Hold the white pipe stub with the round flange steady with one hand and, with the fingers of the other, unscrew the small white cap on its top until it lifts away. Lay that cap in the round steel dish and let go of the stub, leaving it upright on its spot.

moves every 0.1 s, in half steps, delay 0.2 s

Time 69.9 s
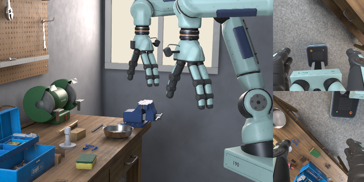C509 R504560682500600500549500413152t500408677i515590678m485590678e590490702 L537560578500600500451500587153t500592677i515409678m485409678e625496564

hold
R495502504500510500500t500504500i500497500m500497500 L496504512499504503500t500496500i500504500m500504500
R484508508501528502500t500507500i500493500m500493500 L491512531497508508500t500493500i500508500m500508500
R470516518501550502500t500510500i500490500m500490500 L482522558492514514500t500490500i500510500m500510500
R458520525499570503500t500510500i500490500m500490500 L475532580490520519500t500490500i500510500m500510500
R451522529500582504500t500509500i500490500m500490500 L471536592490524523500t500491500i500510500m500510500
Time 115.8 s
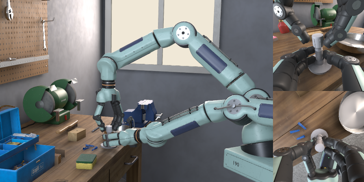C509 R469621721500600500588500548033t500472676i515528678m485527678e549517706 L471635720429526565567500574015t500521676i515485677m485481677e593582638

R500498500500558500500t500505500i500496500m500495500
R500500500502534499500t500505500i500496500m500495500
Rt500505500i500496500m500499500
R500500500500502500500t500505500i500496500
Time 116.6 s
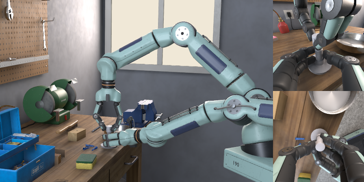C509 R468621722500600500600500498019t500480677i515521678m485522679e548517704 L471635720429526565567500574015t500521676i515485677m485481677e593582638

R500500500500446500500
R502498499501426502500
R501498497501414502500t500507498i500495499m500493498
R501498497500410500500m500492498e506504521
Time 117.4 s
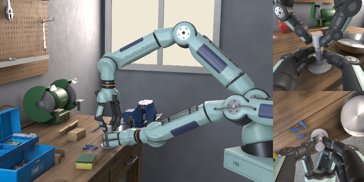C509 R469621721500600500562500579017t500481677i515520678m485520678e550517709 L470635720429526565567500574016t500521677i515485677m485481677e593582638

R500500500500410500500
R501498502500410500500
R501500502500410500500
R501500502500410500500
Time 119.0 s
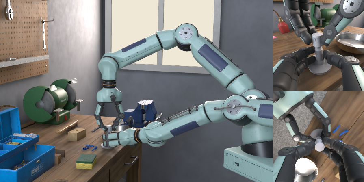C509 R470621722500600500407500463017t500480677i515519677m485519678e553521720 L470635720429526565567499574016t500521677i515484677m485481677e593582638

R497500499500408500500
R497500499500410500500
R497500499500410500500
R497500499500410500500e502510516
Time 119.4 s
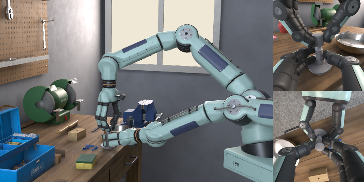C509 R469620722500600500449500414017t500480677i515519677m485520678e553522721 L470635720429526565567499574016t500521677i515484677m485481677e593582638

R497500499498410501500
R497500499498410501500
R497500497500410500500
R497500497500410500500
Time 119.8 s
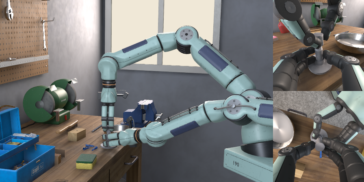C509 R469620723500600500512500401017t500481677i515520678m485520678e554524724 L470635720429526565567499574015t500521677i515485677m485481677e593582638

R499500496500416500500t500505498i500497499m500496499
R499500498500432500500t500501500i500499500m500499500
R499500498500454500500t500499500i500501500m500501500
R499500498500478500500t500499500
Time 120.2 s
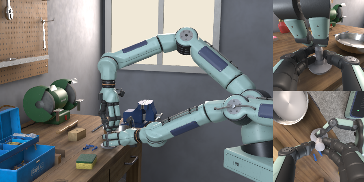C509 R469620722500600500567500426017t500481677i515520678m485520679e554525725 L470635720429526565567499574015t500521677i515485677m485481677e593582638

Rt500499500i500501500m500501500
Rt500499500i500501500m500501500
R500500500500500500500t500495500i500505500m500505500
Rt500492500i500509500m500508499
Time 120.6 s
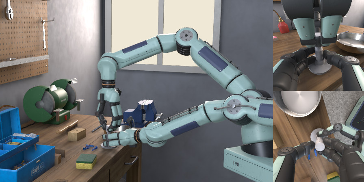C509 R469620722500600500577500437021t500479677i515522678m485521679e553525725 L470635720429526565567499574015t500521677i515485677m485481677e593582638

Ri500509500m500506500
Ri500504500m500503499
R500500500500506500500i500499500
R500500500500526500500i500497500
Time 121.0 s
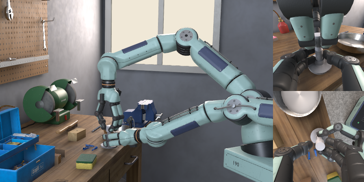C509 R469620722500600500578500437036t500471677i515530678m485528678e553525725 L471635720429526565567500574015t500521677i515485677m485481677e593582638

R502500499500550500500e503498501
R502498499500572500500
R503500501500584500500
R500500500500588500500
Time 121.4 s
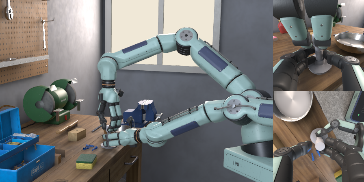C509 R469621722500600500553500415035t500471677i515528678m485528678e553524725 L471635720429526565567500574015t500521677i515485677m485481677e593582638

R502500499500588500500
R502500499500590500500
R502500499500590500500
R502498499500590500500e502496493
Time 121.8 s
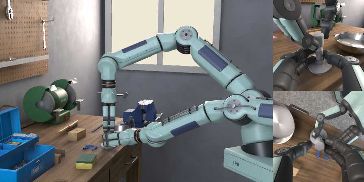C509 R469621722500600500492500400034t500471677i515527678m485528678e553523723 L471635720429526565567500574015t500521677i515485677m485481677e593582638

R502498499500590500500
R502500499500588500500
R501500497500588500500
R501500497500590500500
